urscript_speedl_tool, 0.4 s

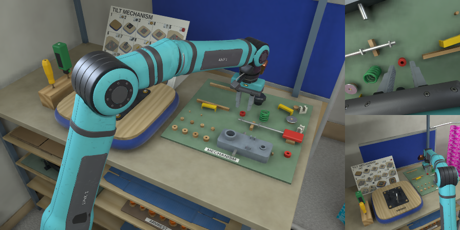R 261 683 905, 0 100 0, -86 0 50, 34. Base. Camera 739, -1 63 78, 100 1 0

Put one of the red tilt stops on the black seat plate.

speedl(in_tool([-0.001, 0.001, 0.018, 0.00, 0.00, 0.00]), a=5)
rq_move(177)
set_base([0.000, 0.000, 0.000])
